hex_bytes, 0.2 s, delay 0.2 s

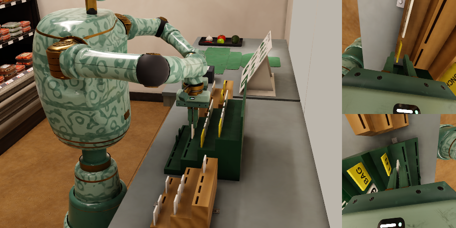R 69 600 1305, 0 100 0, -98 0 20, 4. L 99 687 1719, 1 100 0, 98 -1 -21, 24. Base. Camera 778, -1 39 92, 100 1 0

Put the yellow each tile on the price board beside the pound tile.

6578578DC800800800FFF800800800800800800C85800800800
